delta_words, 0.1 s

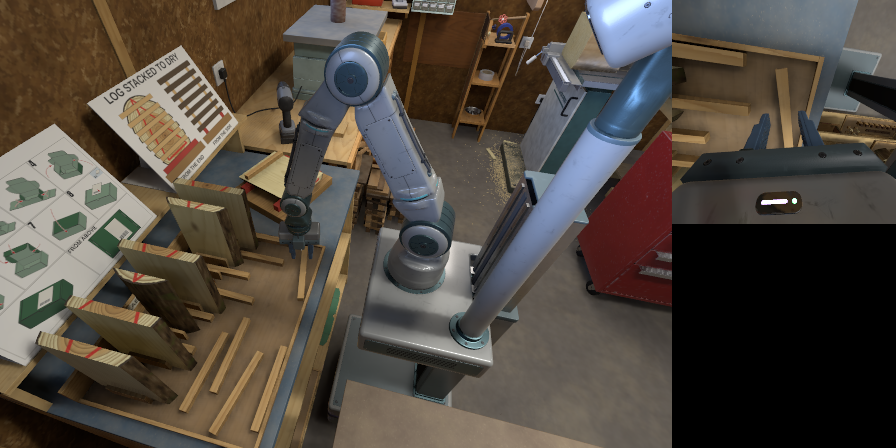R -86 776 595, 1 100 0, 100 -1 -1, 40. Base. Camera 844, 1 73 68, 100 -2 0

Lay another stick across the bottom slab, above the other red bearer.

R right 1 down 19 away 11 B500500500
